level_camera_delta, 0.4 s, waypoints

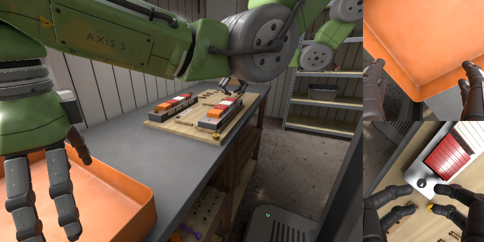R 242 227 807, 0 100 0, -99 0 -16, 30, tips 19 -23 130, 18 23 130, -18 21 130, -18 -21 130. L -184 185 187, 0 100 0, -38 0 92, 126, tips 18 74 147, 18 -74 147, -18 -74 147, -18 74 147. Base. Camera 1152, -2 40 92, 100 6 0

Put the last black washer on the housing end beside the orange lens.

R465491483500434500498t500500500i500499500m500501500r500499500 L500500500 B500500500
